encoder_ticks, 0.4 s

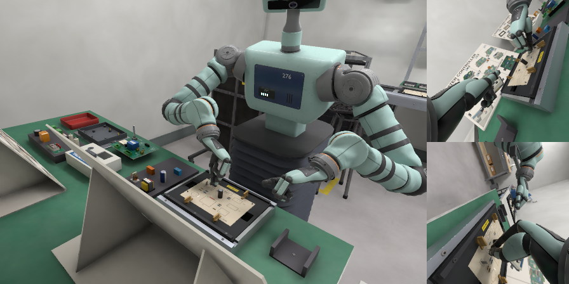R joints 59 26 -44 105 68 -73 -4, 513 57 51, 43 10 -90, 4 99 13, 0, tips 13 35 104, 14 44 106, 5 37 53. L joints 13 46 -2 133 56 -70 27, 491 244 65, 42 -6 -91, -80 45 -39, 0, tips 54 -81 67, 19 -43 63, 4 -43 66. Torso joints 176. Camera 972 413 448, -70 -56 -43, -65 76 7
2719,2348,1546,3244,2822,1215,2007,0,13,35,104,14,44,106,5,37,53,2201,2569,2030,3557,2685,1255,2354,0,54,-81,67,19,-43,63,4,-43,66,176

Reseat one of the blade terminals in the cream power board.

2722,2349,1547,3245,2825,1213,2009,0,14,38,103,15,38,104,5,37,56,2201,2569,2030,3558,2685,1255,2354,0,54,-81,67,19,-43,63,4,-43,65,176
